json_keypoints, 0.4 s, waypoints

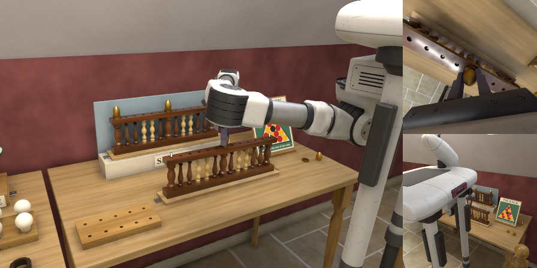R 660 56 178, 0 0 -100, 54 -84 0, 27. Base. Camera -121 853 635, 70 -61 -36, -65 -76 3
{"arm": {"points": [659.7, 56.1, 297.7, 647.4, 76.0, 177.7, 672.6, 36.8, 177.6]}, "base": [0.0, 0.0, 0.000]}

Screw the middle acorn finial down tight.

{"arm": {"points": [659.5, 56.7, 297.6, 664.3, 65.9, 177.6, 655.5, 47.5, 177.6]}}
